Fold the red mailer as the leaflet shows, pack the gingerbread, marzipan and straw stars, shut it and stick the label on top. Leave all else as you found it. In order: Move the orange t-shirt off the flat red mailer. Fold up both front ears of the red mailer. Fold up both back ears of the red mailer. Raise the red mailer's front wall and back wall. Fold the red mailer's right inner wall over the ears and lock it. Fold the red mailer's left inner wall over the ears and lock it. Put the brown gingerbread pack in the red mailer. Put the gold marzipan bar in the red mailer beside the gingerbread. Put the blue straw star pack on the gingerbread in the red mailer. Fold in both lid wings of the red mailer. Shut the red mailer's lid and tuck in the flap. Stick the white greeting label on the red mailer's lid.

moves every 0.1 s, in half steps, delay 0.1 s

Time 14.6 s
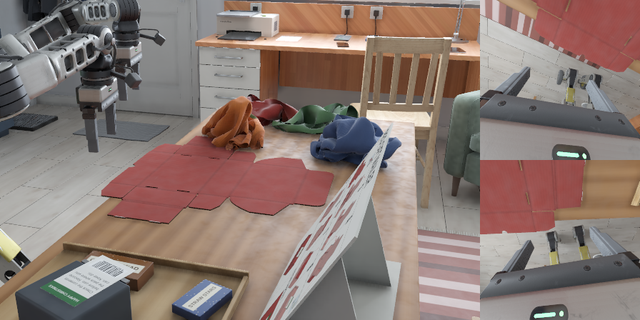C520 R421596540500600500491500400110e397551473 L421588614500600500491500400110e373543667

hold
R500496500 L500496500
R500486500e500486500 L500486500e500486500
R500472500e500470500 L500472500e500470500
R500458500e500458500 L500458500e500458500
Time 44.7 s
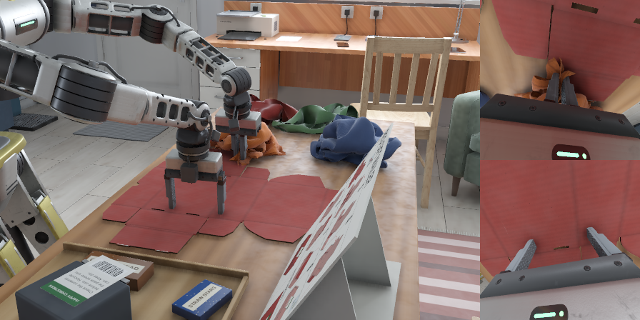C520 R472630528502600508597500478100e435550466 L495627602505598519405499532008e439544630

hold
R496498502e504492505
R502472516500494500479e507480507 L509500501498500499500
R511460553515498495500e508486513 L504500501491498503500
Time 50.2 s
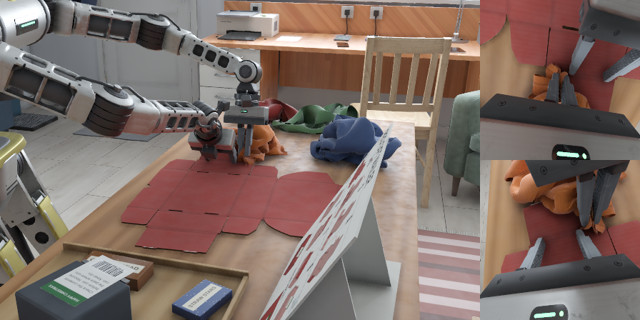C520 R483628601518573566597500474062e432568508 L498626601495596474404502527007e435550636

hold
hold
hold
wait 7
L506502502
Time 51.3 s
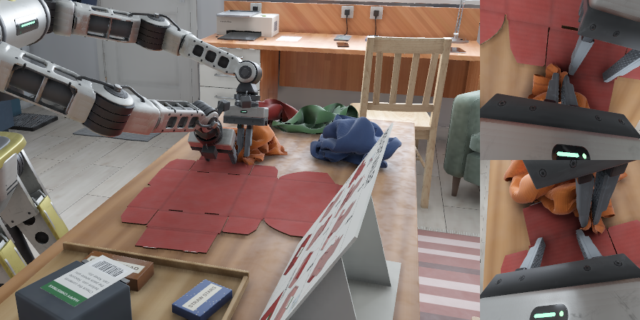C520 R483628601518573566597500474062e432568508 L497626601495596474404502527007e435550636

R499508497 L515502503
R499514497 L516502501
R499520497 L513504502501500496500
R497524498 L511506502498500492500
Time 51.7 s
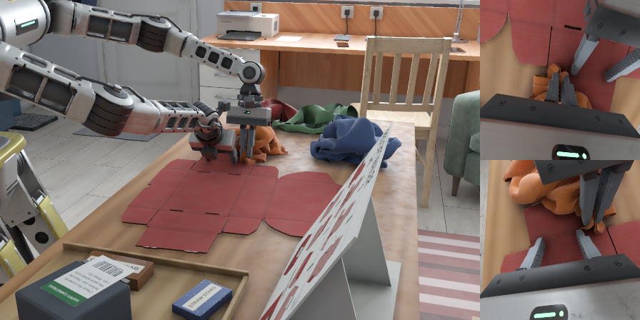C520 R483628601518573566596500474062e432568509 L499626601494596474404501527007e436551633

R495530497 L511506502498498489500
R495534497496500502500 L513506502498498489500
R495538497 L514506500498500489500
L517506499499500487500
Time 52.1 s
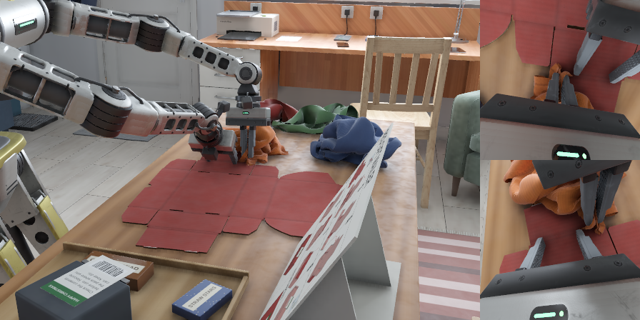C520 R483628601519572567596499474062e431569509 L500627601500596473404508527007e435551636

L523506501497500486500
L529506500497500483500
L532504499496498481500
L535504497496498481500
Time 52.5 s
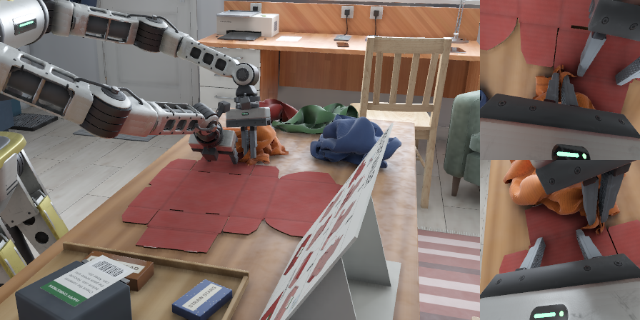C520 R483628601519571568596499473062e431569509 L502627601507596471405516527008e434552637

L538504496496498481500
L541502496497498479500
L541502496497498479500
L538502496497498483500
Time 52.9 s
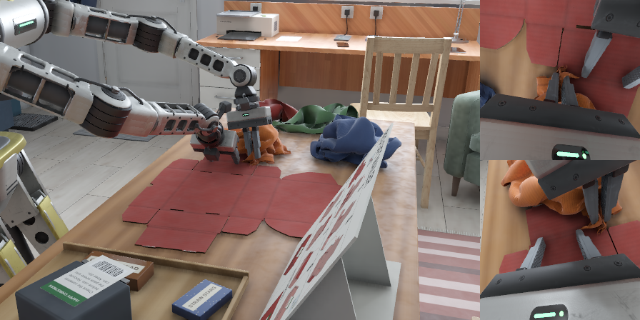C520 R485628601521571568596499472061e431569509 L505627600515594470407524527008e433552639

hold
hold
hold
hold
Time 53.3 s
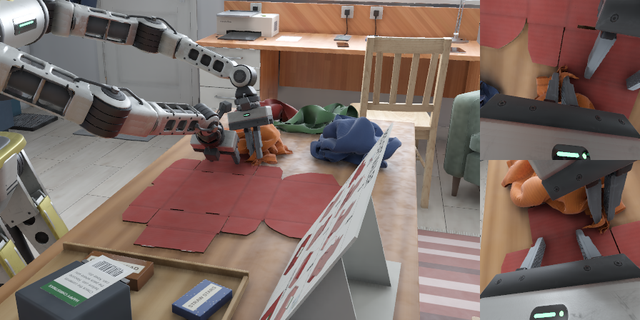C520 R485628601521570568596498472061e431569509 L506627600517594469407526527008e433553639

hold
hold
R482544498 L526502500
R482548498 L526498500
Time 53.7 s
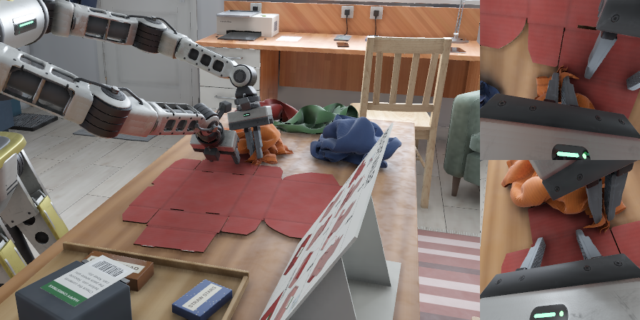C520 R485628601521570568596498472061e431569509 L506627600517594469407526527008e433553639

R481554497 L526494500
R481558497 L526490500
L526486500
L519484500e499484509
